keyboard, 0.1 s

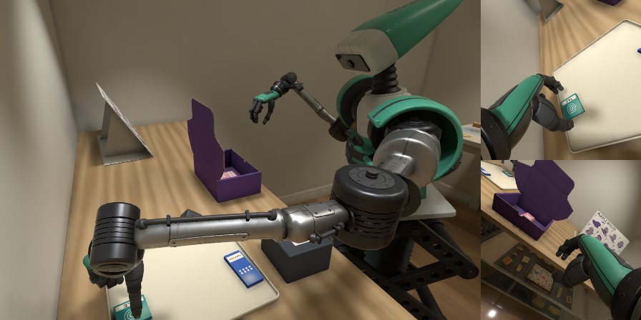R 85 330 1189, -23 96 -17, -82 -28 -49, 33, tips 15 23 124, 24 71 126, 6 71 125, -9 40 66, -22 39 60. L -189 411 374, -1 100 0, 54 1 -84, 71, tips 15 -4 124, 24 -89 125, 6 -90 125, -10 -40 66, -21 -39 60. Base. Camera 475, 0 39 92, 100 -1 0

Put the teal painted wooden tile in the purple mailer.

R> x1 L> a1 f11 w1
